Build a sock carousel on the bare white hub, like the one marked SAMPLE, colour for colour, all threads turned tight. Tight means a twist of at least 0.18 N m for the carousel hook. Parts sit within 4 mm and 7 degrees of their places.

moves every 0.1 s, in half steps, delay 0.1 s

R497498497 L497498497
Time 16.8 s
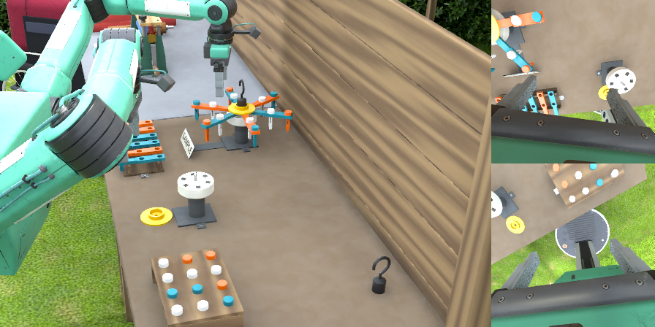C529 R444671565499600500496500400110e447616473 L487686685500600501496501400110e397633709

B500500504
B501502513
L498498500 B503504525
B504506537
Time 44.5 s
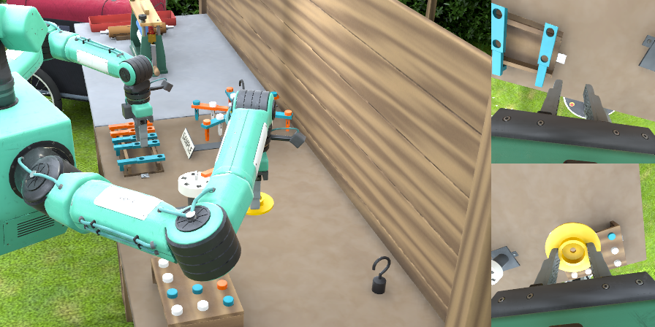C529 R509700560500600501512501401042e488660470 L427729686501600500540500408034e352671734

L424546553500516500500e402522500
L449572534502510502500
L478584517502506502500
L493580505
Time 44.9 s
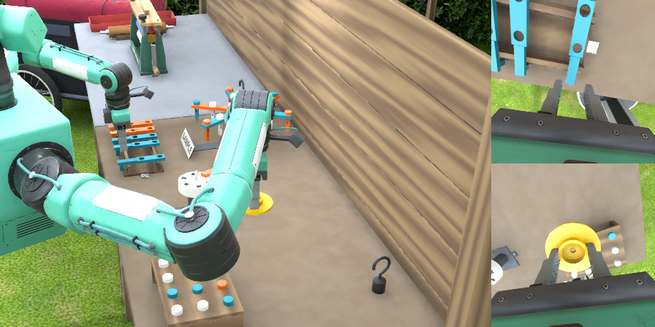C529 R509700560500600500512500401042e488661471 L413741696500600500530500405034e330676735

L498558500
L498532500
L498512500
hold
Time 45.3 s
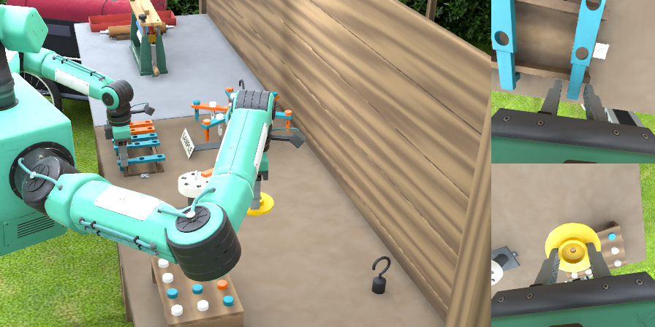C529 R509700560500600500512500401042e488661471 L412752696500600500529500404034e330681735

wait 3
L498498498
hold
L500498498
hold
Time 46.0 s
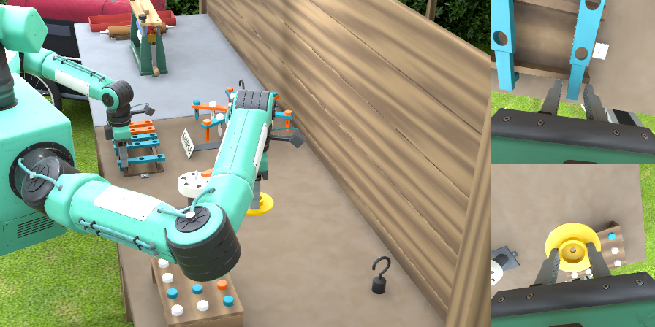C529 R509700560500600500512500401042e488661471 L412752696500600500529500404034e330681735

hold
hold
L498500500500500500466
hold
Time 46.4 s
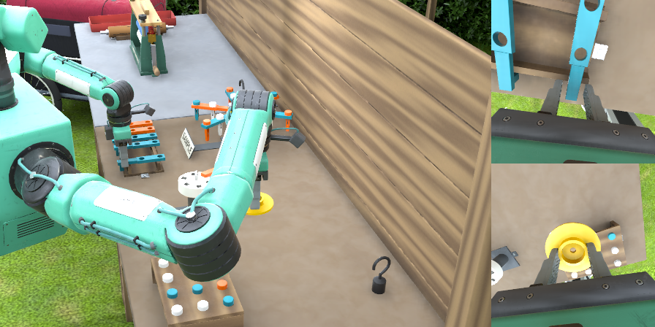C529 R509700560500600500512500401042e488661471 L413752696500600500529500404032e331681735

hold
hold
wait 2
L496484499
L496462499
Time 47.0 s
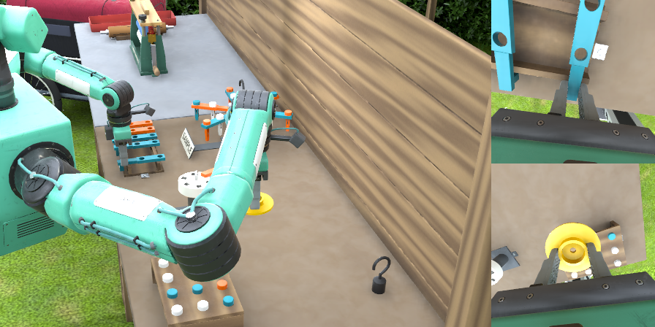C529 R509700560500600500512500401042e488661471 L413752696500600500529500404017e331681735

L498432498500502498500
Re502496502 L504406493500508498500e504462501
L516396477500528500500e533454499
L533400456500552502500
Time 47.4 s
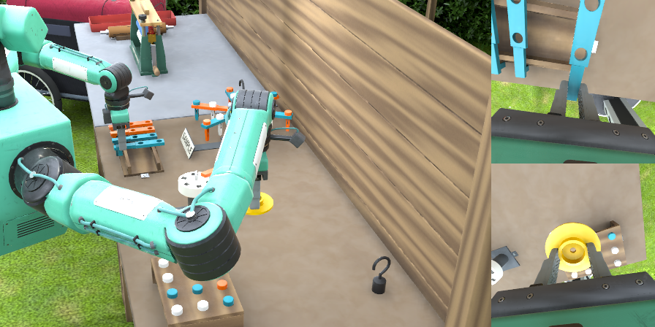C529 R509700560500600500512500401042e488661471 L414736695501600500524500403017e329676735

L550428433500576502500
L563458420500594500500
L569482413500602500500e624486487
L567494413500604500500e624494479
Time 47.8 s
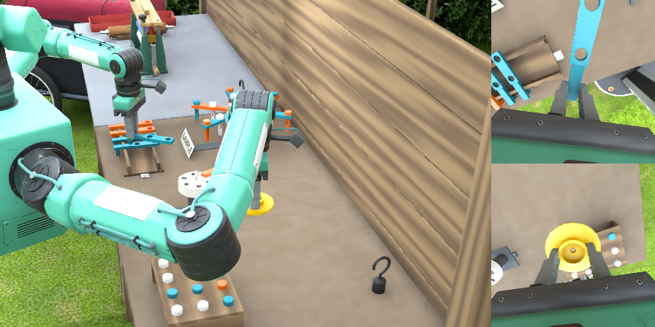C529 R509700560500600500512500401042e488661471 L426722680500600500465500406017e348669735

L565500412500604498500e622498468
L567500411498606498500e615502465
L567498413498606498500e610502457
L567498413498604498500e608504449
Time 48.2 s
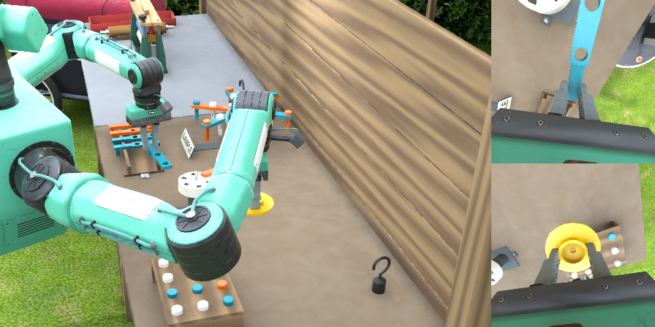C529 R509700560500600500512500401042e488660471 L441722661499600500409499460017e374668729

L567498413500604498500
L567498415500604498500
L561498420498598500500
L553498428498586500500
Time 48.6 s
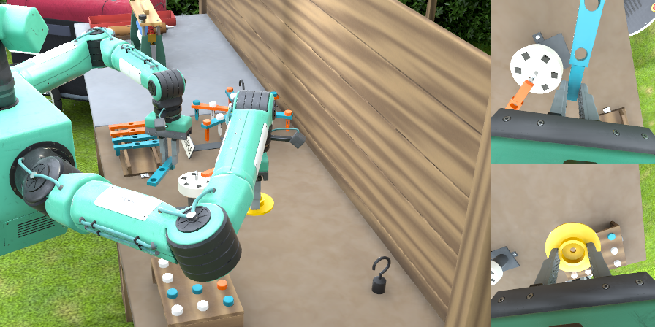C529 R509700560500600500512500401042e488660471 L457722642499600500407499536017e398669716

L536498451498560498500e546500459
L518498475500532498500
L504498493500512498500
hold
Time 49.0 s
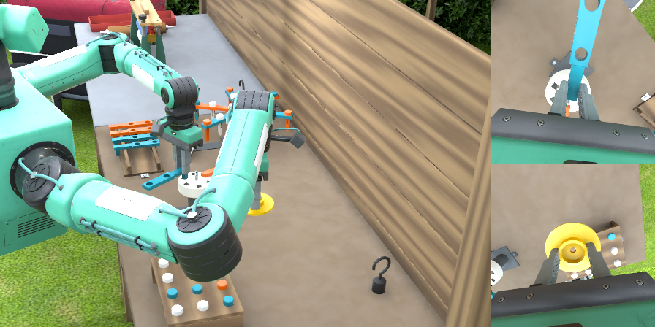C529 R509700560500600500512500401042e488660471 L464722633499600500427499568017e409670707

L498498502498500500500
hold
hold
hold
